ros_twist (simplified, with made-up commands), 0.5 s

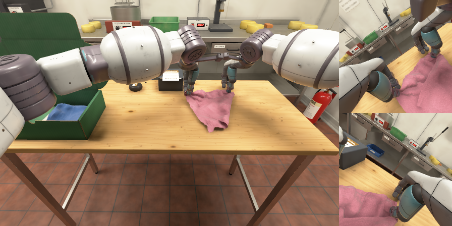R 969 -278 32, 0 0 -100, 100 0 0, 30, tips 21 33 153, 30 83 155, 6 83 154. L 908 -89 51, 0 0 -100, -100 6 0, 0, tips 19 -47 153, 30 -61 155, 6 -61 153. Base. Head 0 37. Camera 262 0 412, 80 0 -60, 0 -100 0

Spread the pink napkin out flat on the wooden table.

right_twist: {linear: {x: -0.001, y: 0.001, z: -0.026}, angular: {x: 0.00, y: 0.00, z: 0.00}}
right_gripper: {position: 0.030}
right_thumb: {thumb_x: 0.000, thumb_y: 0.000, thumb_z: 0.000}
right_index: {index_x: 0.000, index_y: 0.000, index_z: 0.000}
right_middle: {middle_x: 0.000, middle_y: 0.000, middle_z: 0.000}
left_twist: {linear: {x: 0.000, y: 0.000, z: 0.000}, angular: {x: 0.00, y: 0.00, z: 0.00}}
left_gripper: {position: 0.000}
left_thumb: {thumb_x: 0.000, thumb_y: 0.000, thumb_z: 0.000}
left_index: {index_x: 0.000, index_y: 0.000, index_z: 0.000}
left_middle: {middle_x: 0.000, middle_y: 0.000, middle_z: 0.000}
cmd_vel: {linear: {x: 0.000, y: 0.000}, angular: {z: 0.000}}
head: {pan: 0.00, tilt: 0.00}
